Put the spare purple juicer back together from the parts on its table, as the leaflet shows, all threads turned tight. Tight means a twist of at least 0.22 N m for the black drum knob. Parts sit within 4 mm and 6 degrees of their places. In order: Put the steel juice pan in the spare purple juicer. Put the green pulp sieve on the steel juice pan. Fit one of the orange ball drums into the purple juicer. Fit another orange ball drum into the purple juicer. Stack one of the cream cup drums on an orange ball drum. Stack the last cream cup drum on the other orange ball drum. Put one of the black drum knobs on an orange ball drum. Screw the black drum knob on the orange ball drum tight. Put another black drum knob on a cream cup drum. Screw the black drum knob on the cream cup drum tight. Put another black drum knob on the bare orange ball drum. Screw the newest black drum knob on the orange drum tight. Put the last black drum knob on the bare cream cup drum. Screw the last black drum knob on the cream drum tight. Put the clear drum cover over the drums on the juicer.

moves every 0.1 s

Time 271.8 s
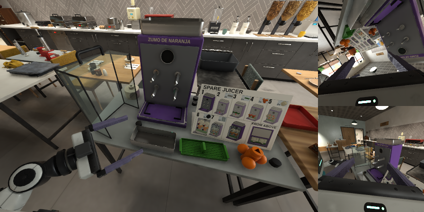C543 R579527285429511570571515569128e617587207 L477586308584511554451470582128e393592203 E509543

hold
R500497500 L500497500
R500490500e500491500 L500491500e500491500
R500484500e499484500 L500484500e501482499
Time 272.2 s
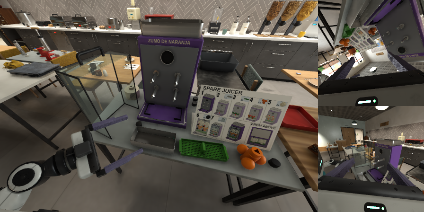C543 R579526285429511570571515569128e617588207 L477585308584511554451470582128e393593203 E509543

R500483500e498482499 L500483500e501480499
R500488500e499487499 L500488500e501486499
L500494500
R500499500 L500499500
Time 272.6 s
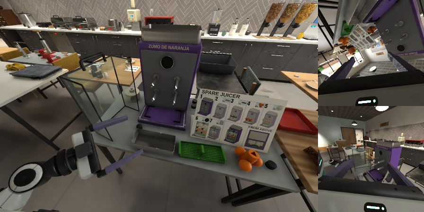C543 R579527285429511570571515569128e617588207 L477586308584511554451470582128e393592203 E509543

hold
hold
hold
B499500500
B493500500
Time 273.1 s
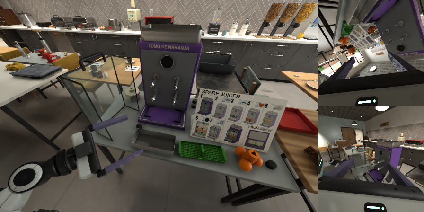C543 R579527285429511570571515569128e617587207 L477586308584511554451470582128e393592203 E509543

B481500500
B468500500
B457500501
B449500501
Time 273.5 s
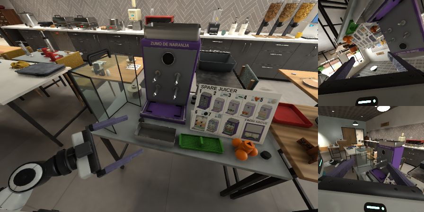C543 R579527285429511570570515569128e617587209 L477586308584511554452470582128e394592206 E509543

B443500501
B438500500
B437500500
B438500501
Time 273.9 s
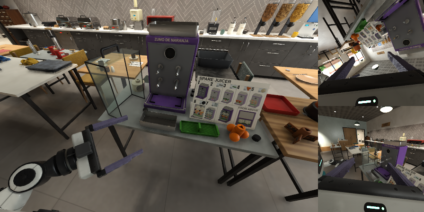C543 R579527285429511570571515569128e618587210 L477586308584511554451470582128e394592207 E509543

B442500501
B448500501
B457500500
B468500500
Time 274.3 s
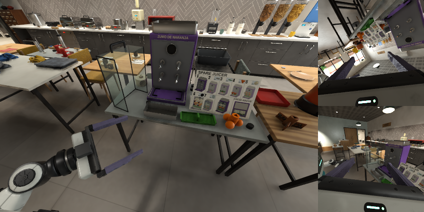C542 R579527285429511570571515569128e617588209 L477586308584511554451470582128e394592205 E509542

B480500500
B491500500
B499500495
B501500486
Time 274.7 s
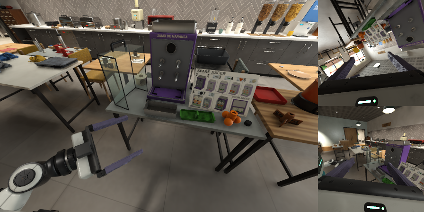C543 R579527285429511570571515569128e617587207 L477586308584511554451470582128e394592202 E509543

B501500474
B500500463
R501500499 L501500500 B499500453
B499500444
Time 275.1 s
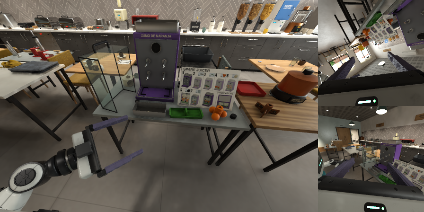C543 R579527285429511570571515569128e617587209 L477586308584511554451470582128e394592201 E509543

R501500499 B500500437
B500500431
R500500500 B500500427
B500500424
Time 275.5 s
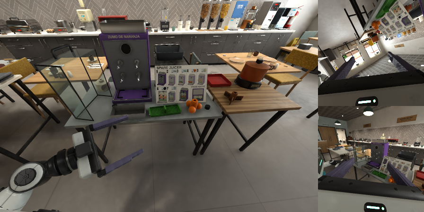C543 R580527285429511570571515569128e617587207 L477586308584511554451470582128e393592203 E509543

B500500423
B500500423
B500500426
B500500430
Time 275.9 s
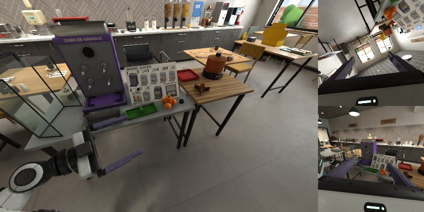C543 R580527285429511570571515569128e617587210 L477586308584511554451470582128e394592200 E509543

B500500435
B500500442
B500500451
B500500461
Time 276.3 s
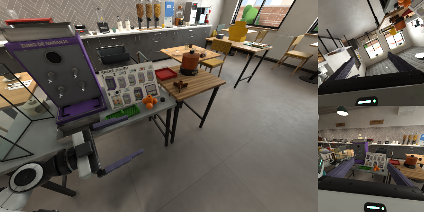C543 R580527285429511570571515569128e617588208 L477586308584511554451470582128e393592202 E509543

B500500471
R499500501 B500500482
L499500500
B505500499
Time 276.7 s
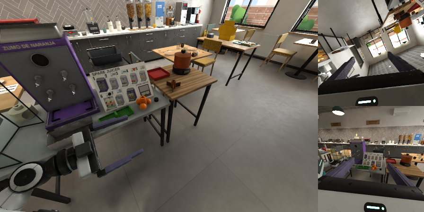C543 R579527285429511570571515569128e617587207 L477586308584511554451470582128e393592203 E509543

B515500501
B526500500
B536500500
B544500500
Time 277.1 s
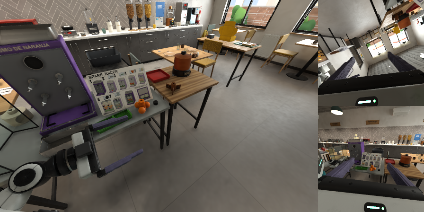C543 R579527285429511570571515569128e617587204 L477586308584511554451470582128e393592201 E509543

L500500500 B552500501
B558500501
B562500501
B565500500
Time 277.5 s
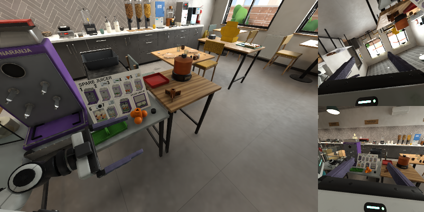C543 R579527285429511570571515569128e617587207 L477586308584511554451470582128e393592203 E509543

B566500500
B566500501
B563500501
B559500501
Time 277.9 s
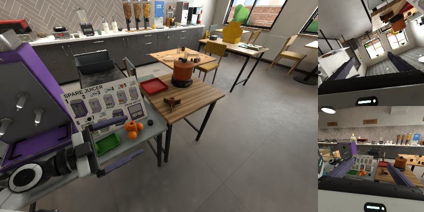C543 R579527285429511570571515569128e617587206 L477586308584511554451470582128e393592203 E509543

B554500500
B547500500
B539500500
B530500501
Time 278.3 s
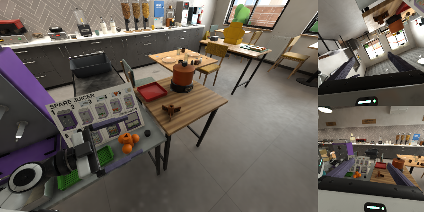C543 R579527285429511570571515569128e617587205 L477586308584511554451470582128e393591201 E509543

B520500501
B509500500
B502500503
B499500511
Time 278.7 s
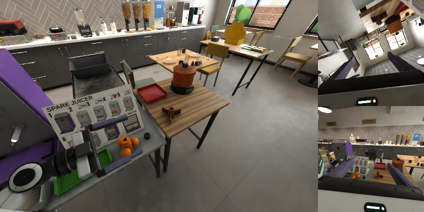C543 R579527285429511570571515569128e617587206 L477586308584511554451470582128e393592204 E509543

B499500521
R499500502 B500500530
R499500501 B501500540
L499500500 B501500548
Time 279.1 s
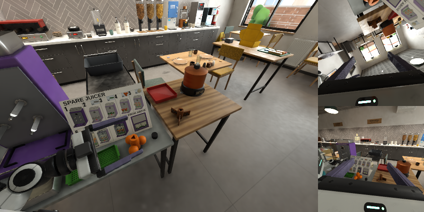C543 R579527285429511570571515569128e617587204 L477586308584511554451470582128e393592205 E509543

B500500556
B500500562
R499500500 B500500568
B500500573
